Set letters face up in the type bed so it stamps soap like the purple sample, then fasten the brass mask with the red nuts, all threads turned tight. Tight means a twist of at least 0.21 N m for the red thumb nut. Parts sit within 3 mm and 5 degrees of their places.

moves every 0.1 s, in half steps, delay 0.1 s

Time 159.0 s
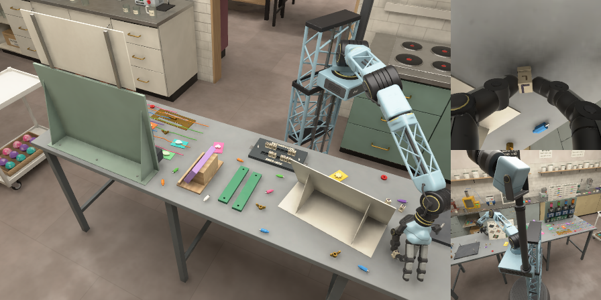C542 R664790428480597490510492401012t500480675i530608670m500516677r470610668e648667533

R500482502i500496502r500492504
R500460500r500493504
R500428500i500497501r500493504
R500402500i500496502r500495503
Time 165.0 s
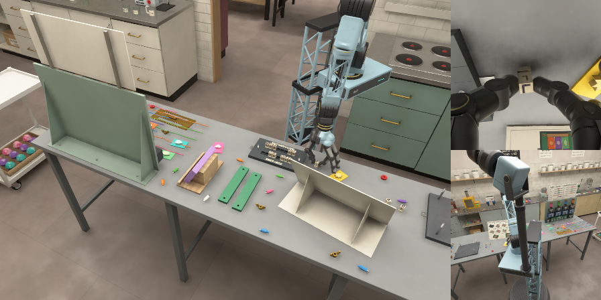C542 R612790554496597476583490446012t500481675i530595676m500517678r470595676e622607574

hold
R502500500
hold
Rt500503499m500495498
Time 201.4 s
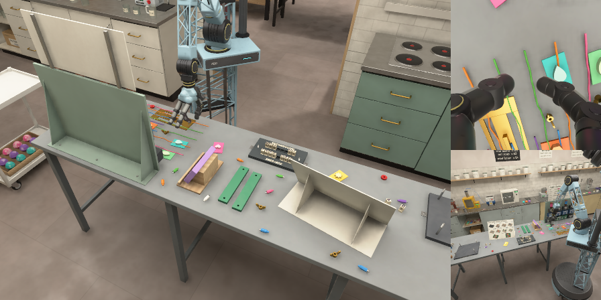C542 R452762611503599485430491429027t500474676i530625657m500524678r470622659e460589670

R371500548502512502500
R374500547502512502500
R373500549503512503500
R373500549503512503500
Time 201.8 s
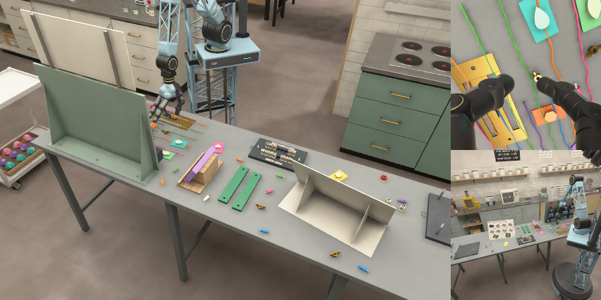C542 R424762622501599486424491436027t500474676i530625657m500524678r470622659e446590677

R374500547503514505500
R373500549503514505500
R373500549503512503500
R373500549503512503500
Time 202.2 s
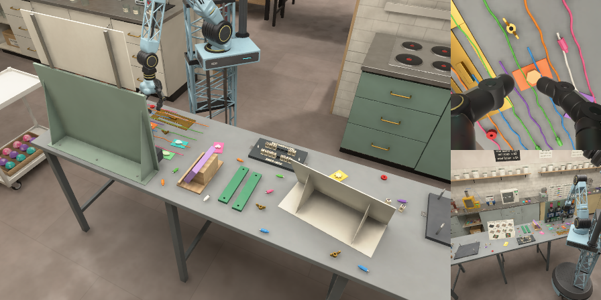C542 R397762632498599488418491443027t500474676i530625657m500524678r470622659e434592683

R371500548503512503500
R374500547503512503500
R374500547503512503500
R373500549503514505500
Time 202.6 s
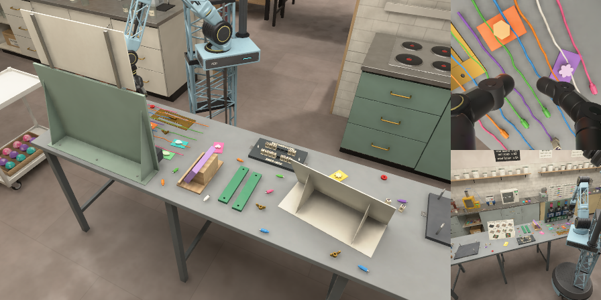C542 R369763643496600491414492450027t500474676i530625657m500524678r470622659e423597687

R373498549501512504500e446530521
R373498549502512502500e442534522
R371500548503512503500e443538517
R372502546503512503500e446544513
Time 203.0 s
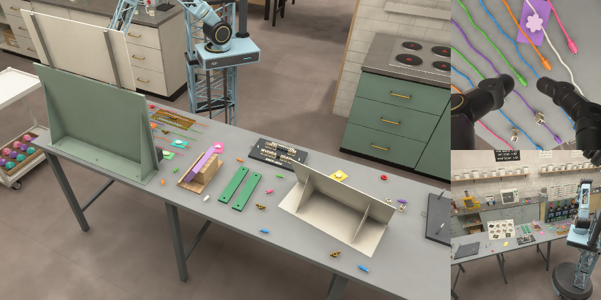C542 R342762654494600493409492459027t500474676i530625657m500524678r470622659e411603692

R374502547503512503500e446548513
R375508549502510502500
R378518546502508502500
R396534539
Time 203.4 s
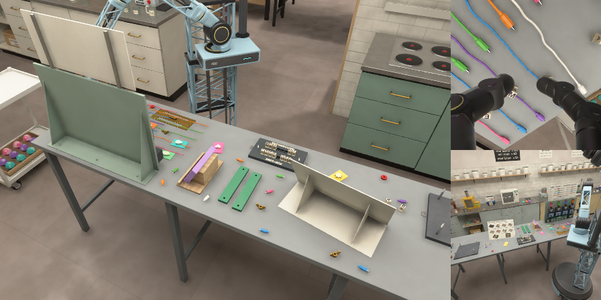C542 R314763664493600496406492466027t500474676i530625657m500524678r470622659e398614695

R420544530501502504500
R455546517
R485540505
R498522498
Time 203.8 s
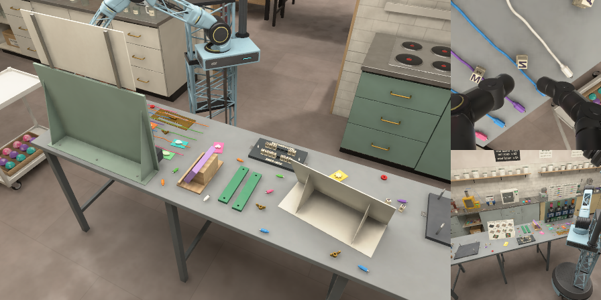C542 R296772671493600497405492468026t500474676i530625657m500524678r470622659e387627697

R502508498
hold
hold
hold
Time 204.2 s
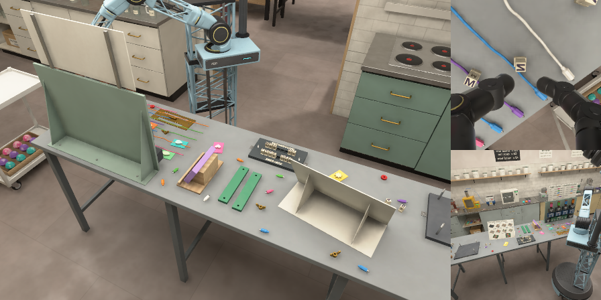C542 R296775671492600497406491468026t500474676i530625657m500524678r470622659e386629697

hold
R502498498
hold
hold
hold
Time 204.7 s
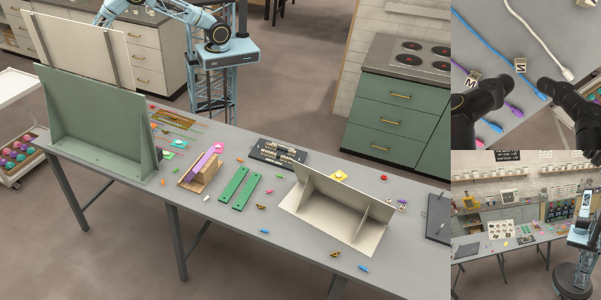C542 R296775671491600497406491468026t500474676i530625657m500524678r470622659e386629696

R502524502500498500500
R502548502500496500500
R502556502
R500548500
R502538500
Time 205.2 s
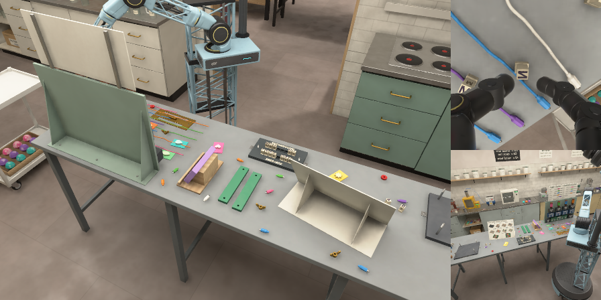C542 R296783671492600497406491467026t500474676i530625657m500524678r470622659e383634696

R502528500
R500518500
R500510500
hold
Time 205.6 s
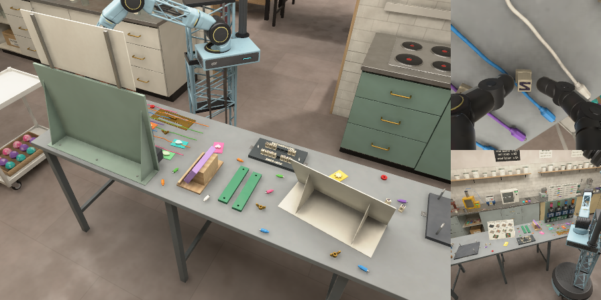C542 R297789671492600497406491467026t500474676i530625657m500524678r470622659e381638695

hold
hold
Rt500503500m500496500r500503497
Rt500505500m500495500
Rm500495500
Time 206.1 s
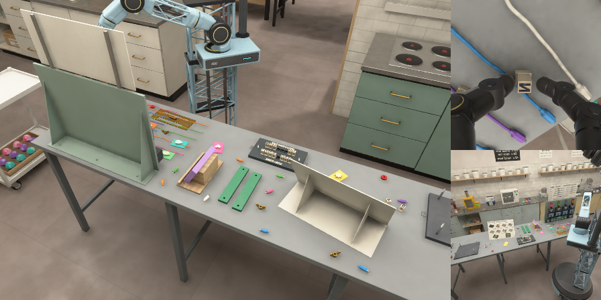C542 R297790671491600497406491467024t500475676i530625657m500522678r470622660e381638695

Rt500505500m500495500r500503497
Rt500505500m500495500
Rt500505500m500495500
Rt500501500m500498499
Rt500503498i500498502m500494497r500503498
